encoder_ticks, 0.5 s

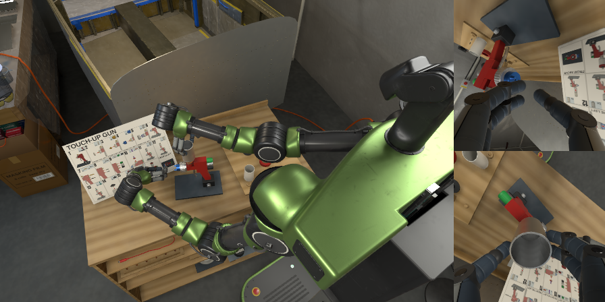R joints -46 67 36 -41 -112 -86, 603 225 1188, -1 -1 -100, -49 87 0, 45, tips 0 -31 145, 12 31 146, -12 32 147. L joints 32 21 88 44 -75 -155, 633 345 1075, 27 -80 -54, 86 45 -25, 11, tips 0 15 146, 12 -13 146, -12 -13 147. Torso joints 736. Base. Camera -84 457 2066, 52 -32 -79, -53 -85 -1
1523,2814,2462,1576,778,1065,45,0,-31,145,12,31,146,-12,32,147,2410,2287,3047,2547,1199,290,11,0,15,146,12,-13,146,-12,-13,147,736,0,0,2048

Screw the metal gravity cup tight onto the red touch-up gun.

1524,2718,2662,1592,891,777,50,0,-34,145,12,34,146,-12,35,147,2410,2287,3047,2547,1199,290,11,0,15,146,12,-14,146,-12,-13,147,736,0,0,2048
